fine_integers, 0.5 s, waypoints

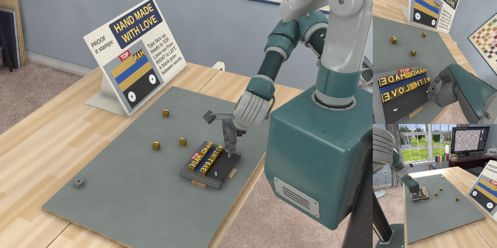R 378 -104 70, 2 1 -100, 83 -56 1, 11, tips 15 27 125, 16 61 126, 7 44 64, -10 42 57, -22 41 52. Camera -283 707 885, 59 -57 -58, -70 -72 0
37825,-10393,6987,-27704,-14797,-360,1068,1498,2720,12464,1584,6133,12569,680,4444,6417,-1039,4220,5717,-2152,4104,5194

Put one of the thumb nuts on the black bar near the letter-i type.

37659,-10461,6574,-27517,-15119,-283,5,1600,3326,12356,1630,5566,12360,682,4418,6639,-1035,4237,5778,-2113,4085,5358
